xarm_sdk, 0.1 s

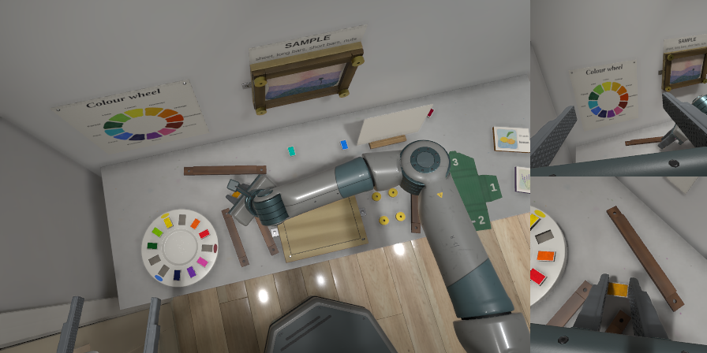R 706 -33 882, 47 16 -87, 33 -94 0, 30. L 565 265 1270, 81 -55 -21, -55 -84 6, 128. Base. Camera 465 19 2000, 20 -13 -97, -54 -84 0
right.set_servo_cartesian([706.4, -32.7, 882.0, 179.9, -29.8, 19.4])
right.set_gripper_position(196)
left.set_servo_cartesian([565.1, 264.5, 1270.1, 164.9, -77.6, -18.5])
left.set_gripper_position(850)
base.move(0.0, 0.0, 0.0)

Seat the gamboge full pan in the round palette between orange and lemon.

right.set_servo_cartesian([719.9, 46.0, 881.2, 180.1, -29.9, 32.1])
right.set_gripper_position(164)
left.set_servo_cartesian([565.2, 264.8, 1269.9, 164.9, -77.5, -18.5])
base.move(-0.2, 0.1, 0.0)
